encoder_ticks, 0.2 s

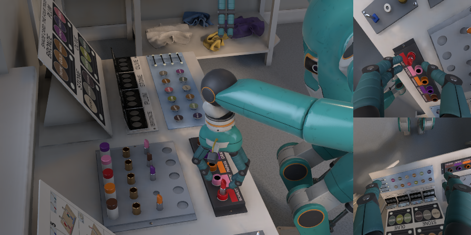R joints 137 55 -65 114 117 -100 4, 385 -49 256, 0 0 -100, 0 100 0, 126, tips 0 -75 146, 12 74 147, -12 74 147. L joints 73 101 -42 121 -81 86 24, 412 363 73, -7 2 -100, 94 -33 -7, 39, tips 0 28 145, 12 -27 146, -12 -28 147. Torso joints 318. Camera 518 1133 816, -1 -80 -60, -100 1 0
3606,2675,1305,3350,3382,911,2098,126,0,-75,146,12,74,147,-12,74,147,2881,3200,1569,3427,1130,3031,2321,39,0,28,145,12,-27,146,-12,-28,147,318

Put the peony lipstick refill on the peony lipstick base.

3607,2675,1305,3349,3383,911,2097,126,0,-75,146,12,74,147,-12,74,147,2961,3157,1544,3400,1137,3087,2340,39,0,28,145,12,-27,146,-12,-27,147,317
